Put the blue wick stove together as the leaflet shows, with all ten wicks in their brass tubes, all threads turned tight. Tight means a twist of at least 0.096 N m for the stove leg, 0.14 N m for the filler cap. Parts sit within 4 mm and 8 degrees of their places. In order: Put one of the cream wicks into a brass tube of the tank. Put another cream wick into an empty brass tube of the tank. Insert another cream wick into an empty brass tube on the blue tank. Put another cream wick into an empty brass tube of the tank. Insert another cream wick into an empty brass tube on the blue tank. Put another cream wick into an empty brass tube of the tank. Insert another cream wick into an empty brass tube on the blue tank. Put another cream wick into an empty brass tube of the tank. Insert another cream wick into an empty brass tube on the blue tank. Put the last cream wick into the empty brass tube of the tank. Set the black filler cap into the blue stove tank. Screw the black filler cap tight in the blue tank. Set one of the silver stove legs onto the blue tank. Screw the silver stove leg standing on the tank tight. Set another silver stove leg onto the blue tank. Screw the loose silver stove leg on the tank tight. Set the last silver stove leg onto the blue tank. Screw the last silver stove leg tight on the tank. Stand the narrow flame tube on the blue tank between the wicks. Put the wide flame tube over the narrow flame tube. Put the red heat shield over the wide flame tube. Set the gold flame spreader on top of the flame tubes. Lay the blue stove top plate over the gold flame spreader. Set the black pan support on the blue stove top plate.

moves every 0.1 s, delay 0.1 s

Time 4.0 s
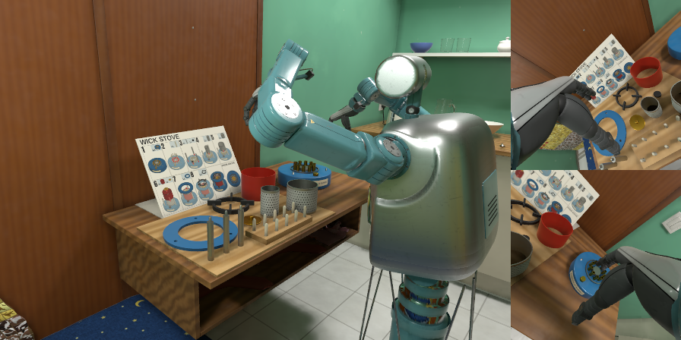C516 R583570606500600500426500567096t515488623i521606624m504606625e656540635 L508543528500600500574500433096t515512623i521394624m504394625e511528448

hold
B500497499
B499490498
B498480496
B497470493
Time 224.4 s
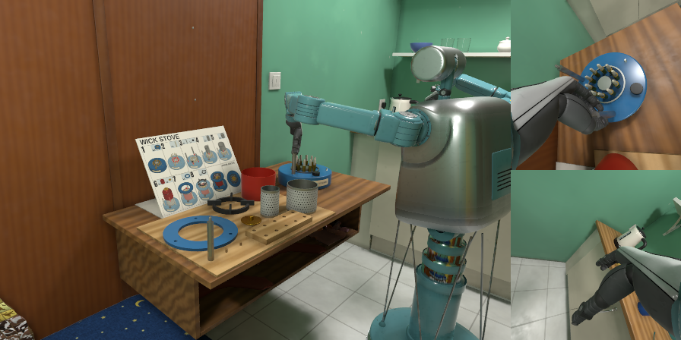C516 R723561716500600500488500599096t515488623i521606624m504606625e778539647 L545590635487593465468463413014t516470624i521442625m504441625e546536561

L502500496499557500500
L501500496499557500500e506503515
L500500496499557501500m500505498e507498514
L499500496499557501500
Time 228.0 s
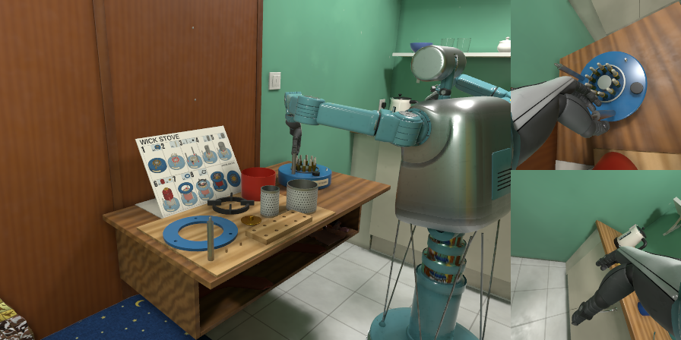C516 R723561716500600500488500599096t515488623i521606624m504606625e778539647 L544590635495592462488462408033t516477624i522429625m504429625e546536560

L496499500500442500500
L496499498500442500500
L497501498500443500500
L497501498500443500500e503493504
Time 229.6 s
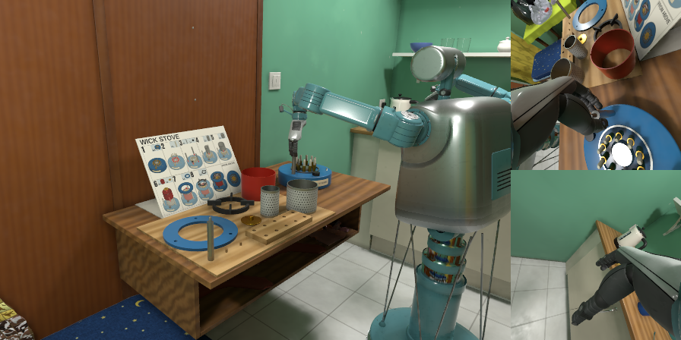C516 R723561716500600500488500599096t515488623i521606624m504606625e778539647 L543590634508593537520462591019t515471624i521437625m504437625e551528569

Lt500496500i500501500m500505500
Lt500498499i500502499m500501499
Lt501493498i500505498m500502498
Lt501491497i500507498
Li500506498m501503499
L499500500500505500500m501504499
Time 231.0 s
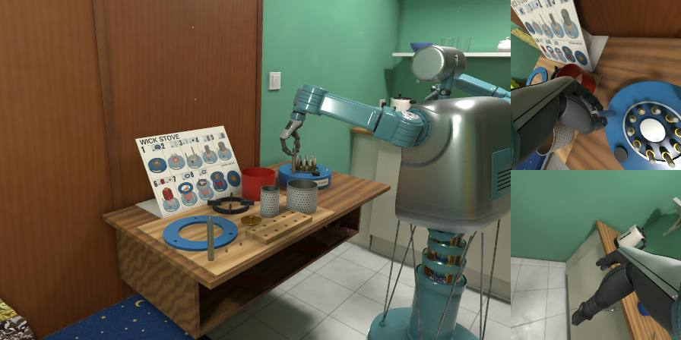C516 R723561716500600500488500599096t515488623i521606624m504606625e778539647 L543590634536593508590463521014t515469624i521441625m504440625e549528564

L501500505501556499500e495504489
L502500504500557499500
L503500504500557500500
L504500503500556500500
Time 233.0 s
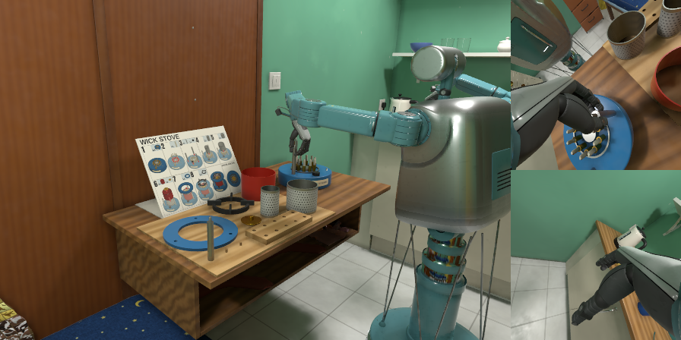C516 R723561716500600500488500599096t515488623i521606624m504606625e778538647 L544590633474593527434463565013t516469624i522441625m504441625e550540570

L497500499500541501500t500499500i500501500m500501500e500496499
L498500500500527501500t500501500i500499500m500499500
L499500500500513501500t500502500i500499500m500498500
Lt500502500i500498500m500497500
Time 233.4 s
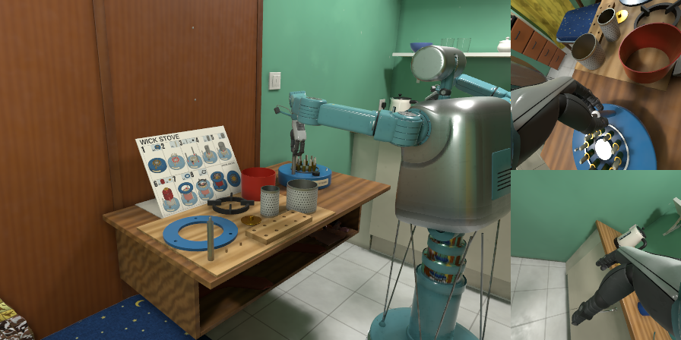C516 R723561716500600500488500599096t515488623i521606624m504606625e778538647 L544590633491593536475463589016t516471624i522440626m504440625e550538570

Lt500503500i500498500m500497500
Lt499507500i500490499m500491500
Lt499505500m500491500
hold
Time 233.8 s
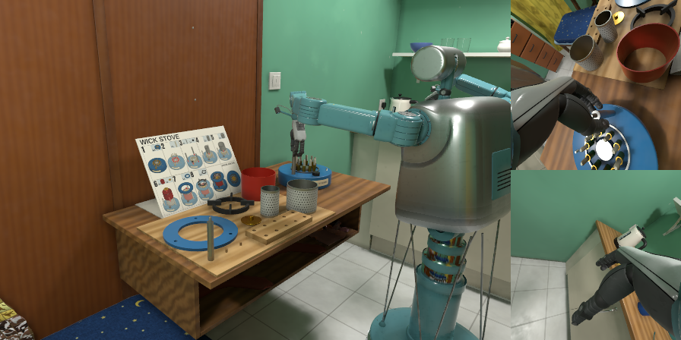C516 R723561716500600500488500599096t515488623i521606624m504606625e778538647 L544590633491593536477463590027t516475624i522433625m504434625e550538570

hold
L501500500500488500500
L502500501500475500500
L503500501500461500500
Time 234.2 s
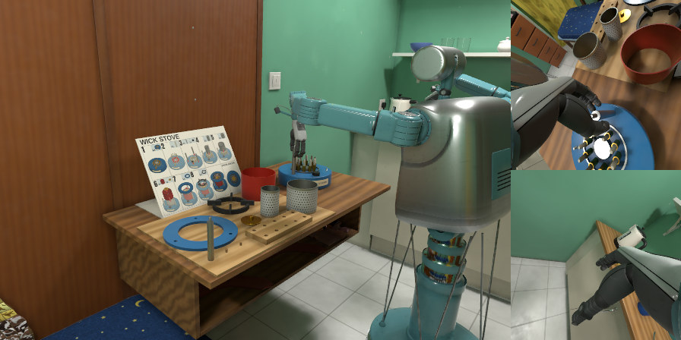C516 R723561716500600500488500599096t515488623i521606624m504606625e778538647 L544590633486593535466462586033t515477624i522429625m504429625e550538570

L503500502500450500500e500501500
L503500502500445500500
L503500503500444500500
L502500503500444500500e496501493
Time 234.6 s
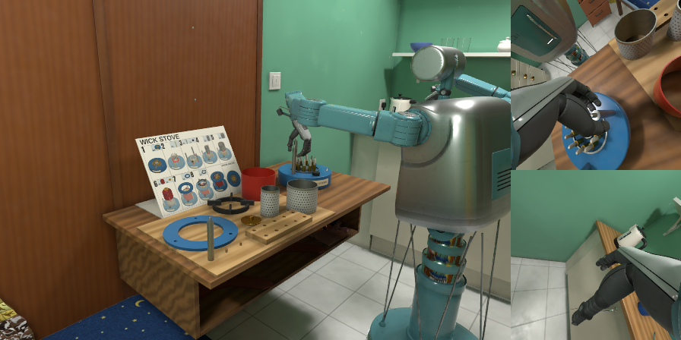C516 R723561716500600500488500599096t515488623i521606624m504606625e778538647 L544590634466593517418462542033t515477624i522429625m504429625e550539571

L501500504500444500500
L501500504500444500500e495498489
L500500504500444499500e495496488
L499500503500445499500e495496487
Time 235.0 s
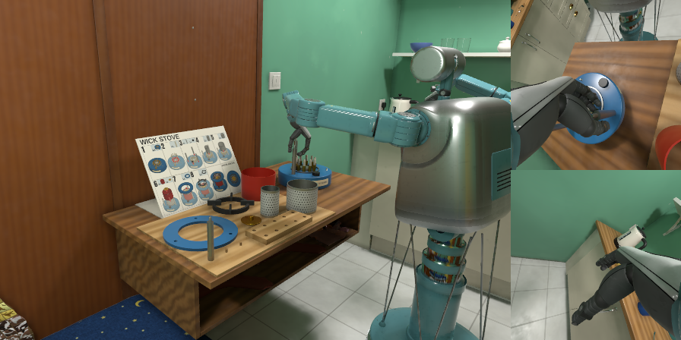C516 R723561716500600500488500599096t515488623i521606624m504606625e778539647 L545590634464593487413462468033t515477624i522429625m504429625e548540567

L498500504500445500500
L497500503500444500500e496494487
L497500503500444500500
L496500502500444500500
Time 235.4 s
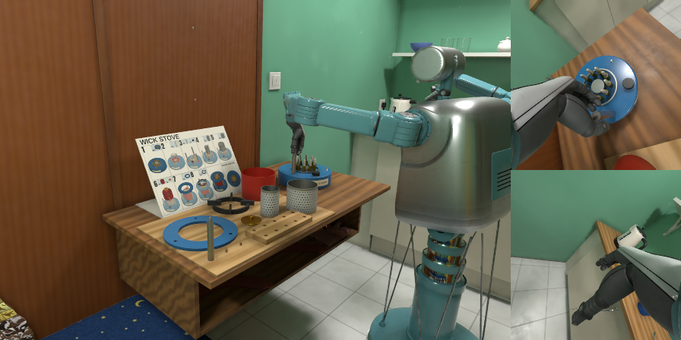C516 R723561716500600500488500599096t515488623i521606624m504606625e778539647 L545590635485592465463462415033t515477624i522429625m504429625e546537562

L496500501501444500500e499489491
Re500500500 L496500500501444500500
L496499499500444500500
L496501499500443500500
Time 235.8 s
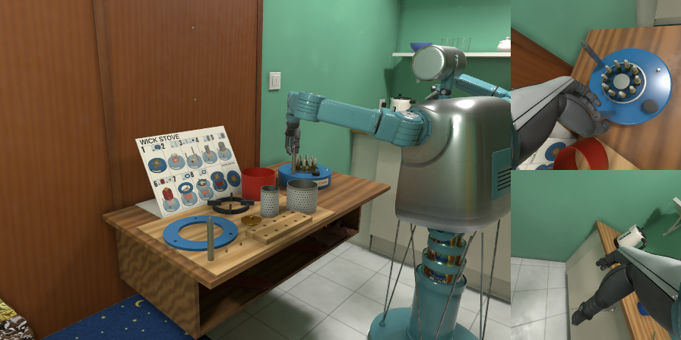C516 R723561716500600500488500599096t515488623i521606624m504606625e778538647 L544590635515593466537462415033t515477624i522429625m504429625e546533558

L497500499500443500500t500496500i500501501m501503500e503491503
L498500497500444500500t500494500i500503501m501505500
L498500496500446500500i500504500m500505500e504492506
L498500497500455500500t500495500i500506500m500505500e504493507
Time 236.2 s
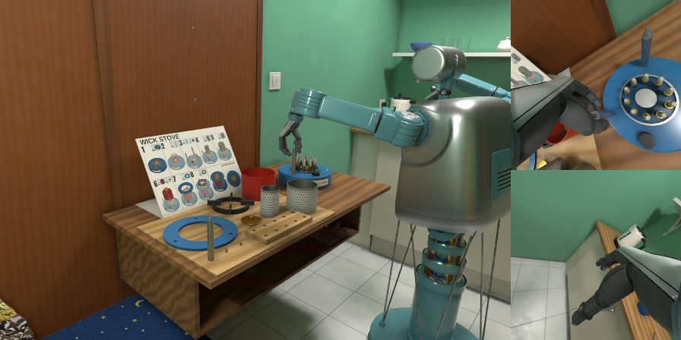C516 R723561716500600500488500599096t515488623i521606624m504606625e778539647 L544590635536593488587462470027t515473624i522431626m504433625e547531559

L499499498500468500500t500496500i500506500m500505500
L500500499500483500500t500496500i500505500m500505500
L500501500500494500500t500501500i500506500m500505500
Li500506500m500505500
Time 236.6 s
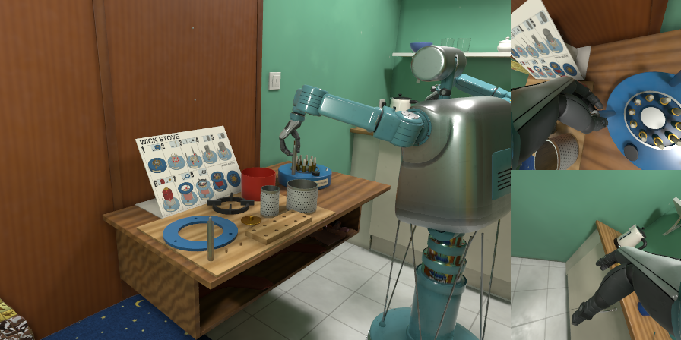C516 R723561716500600500488500599096t515488623i521606624m504606625e778539647 L543590635538593503592462506017t515470625i522437626m504439625e548529561

Li500506500m500500499
Lt500498499i499502499m500501499
Lt500492498i499503498m500502499
L500500500500502500500t501490498i499505498
L500500501500511500500t501490498i500506498m500504499
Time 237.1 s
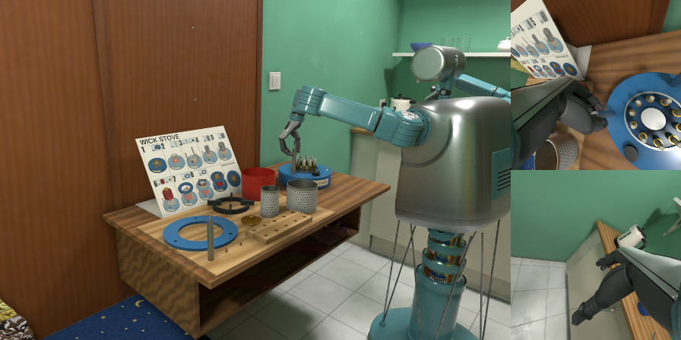C516 R723561716500600500488500599096t515488623i521606624m504606625e778539647 L543590635538593503592462506015t515471624i521441626m504440625e548529562

L501500502500523500500
L502500503500538500500i500506498
L502500504500550500500e496505491
L503500504500555500500e497504493
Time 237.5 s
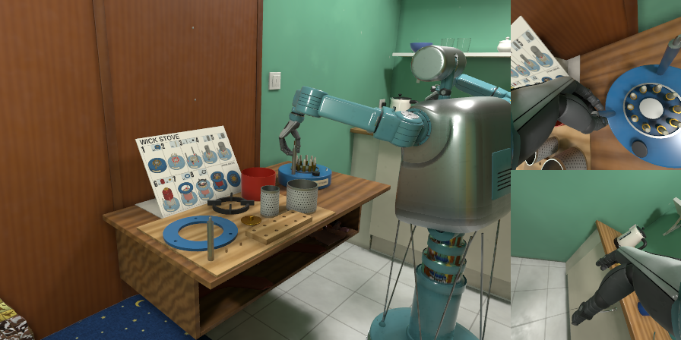C516 R723561716500600500488500599096t515488623i521606624m504606625e778539647 L543590635536593490590463476014t516469624i522441625m504440625e547530560

L504500503500555499500e497507494
L504500502500555499500e498507498
L504500501500556499500
L504500500500556500500
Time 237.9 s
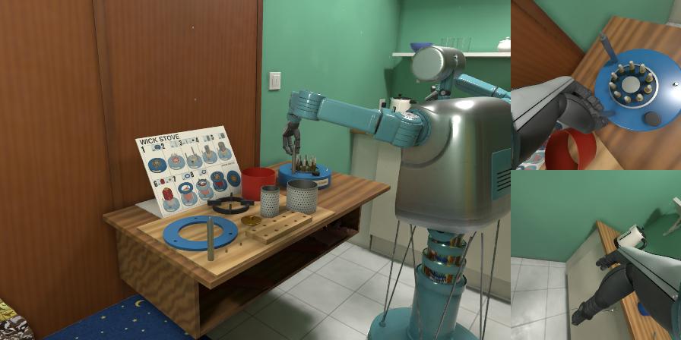C516 R723561716500600500488500599096t515488623i521606624m504606625e778539647 L544590635518593467545462419013t516469624i522442625m504440625e546533558

L504500499500556500500t499491497m501504498
L504500499500556500500e502506508
L504500498500556500500
L503500497499556500500t498490497m500505498
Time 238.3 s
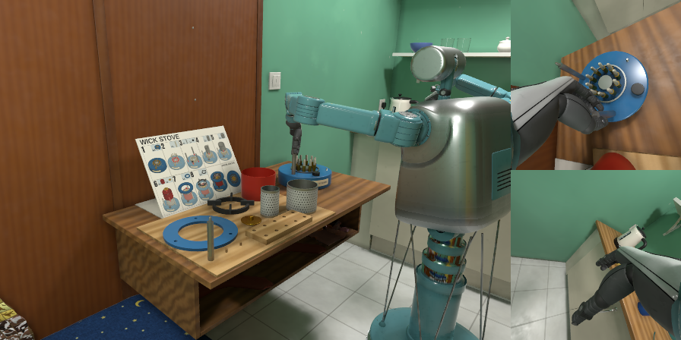C516 R723561716500600500488500599096t515488623i521606624m504606625e778539647 L545590635488593465472463412013t516469624i522442625m504440625e546536560

L502500497499556500500t498488497i499506498
L502500496499556500500t498490497i499505498e505504514
L501499496500556500500t498488497i499506498e505501514
L499499496499556500500t498487497i499507498m501506498e506501513
